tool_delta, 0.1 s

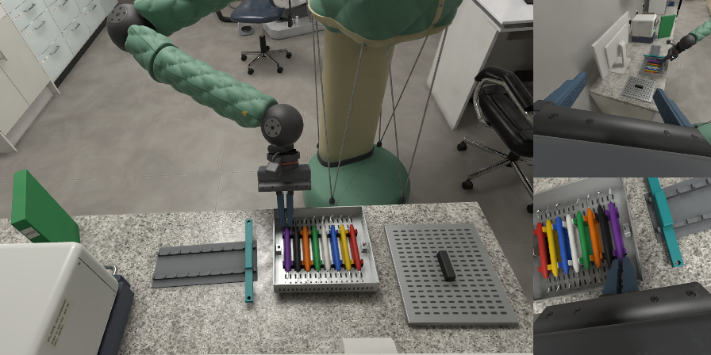R -7 610 414, -1 82 -57, -100 -1 2, 5. L 640 199 342, -86 37 -36, -25 31 92, 110. Base. Camera 643, -6 75 66, 100 8 0

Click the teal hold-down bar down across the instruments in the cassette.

R508500490500500500503 L500500500 B500500500
